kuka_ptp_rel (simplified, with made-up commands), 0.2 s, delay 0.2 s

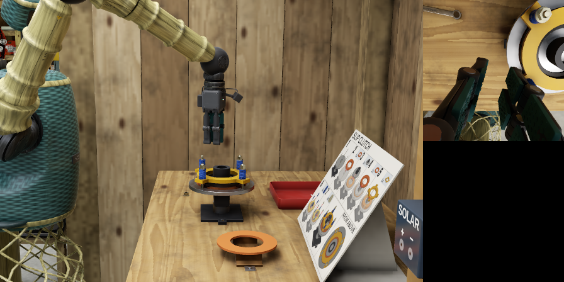R joints 150 17 36 107 -35 -61 53, 667 -59 207, 0 0 -100, -14 -99 0, 26. Torso joints 498. Base. Camera 881 -1688 512, -13 97 -19, 99 14 1

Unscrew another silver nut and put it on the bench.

PTP_REL {A1 -1.01, A2 -2.14, A3 -4.29, A4 -3.46, A5 3.43, A6 1.05, A7 10.29}
